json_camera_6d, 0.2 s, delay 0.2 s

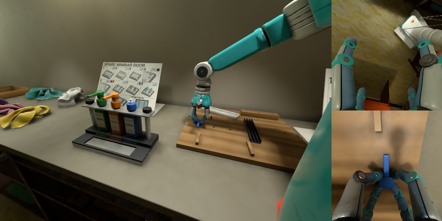R 149 45 584, 0 92 39, -41 -36 84, 21, tips 0 -18 123, 18 0 123, 0 17 123, -17 0 123. L -403 -52 -151, 0 92 39, 70 -28 66, 126, tips 0 73 123, 73 0 123, 0 -73 123, -73 0 123. Base. Head -46 23. Camera 1110, 0 -92 -39
{"right": {"position": [0.149, 0.045, 0.584], "rotation": [-0.911, 0.161, -0.380, -0.413, -0.357, 0.838], "gripper": 0.021, "thumb": [0.000, -0.018, 0.123], "index": [0.018, 0.000, 0.123], "middle": [0.000, 0.017, 0.123], "ring": [-0.017, 0.000, 0.123]}, "left": {"position": [-0.403, -0.052, -0.151], "rotation": [-0.714, -0.273, 0.644, 0.700, -0.281, 0.657], "gripper": 0.126, "thumb": [0.000, 0.073, 0.123], "index": [0.073, 0.000, 0.123], "middle": [0.000, -0.073, 0.123], "ring": [-0.073, 0.000, 0.123]}, "base": [0.000, 0.000, 0.000], "head": [-0.797, 0.404]}

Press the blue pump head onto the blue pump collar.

{"right": {"position": [0.145, 0.028, 0.575], "rotation": [-0.911, 0.161, -0.380, -0.413, -0.358, 0.838], "gripper": 0.006, "thumb": [0.000, 0.003, 0.111], "index": [-0.010, 0.000, 0.105], "middle": [0.000, -0.012, 0.104], "ring": [0.010, 0.000, 0.105]}, "left": {"position": [-0.403, -0.052, -0.151], "rotation": [-0.714, -0.273, 0.644, 0.700, -0.281, 0.657], "gripper": 0.126, "thumb": [0.000, 0.073, 0.123], "index": [0.073, 0.000, 0.123], "middle": [0.000, -0.073, 0.123], "ring": [-0.073, 0.000, 0.123]}, "base": [0.000, 0.000, 0.000], "head": [-0.794, 0.403]}
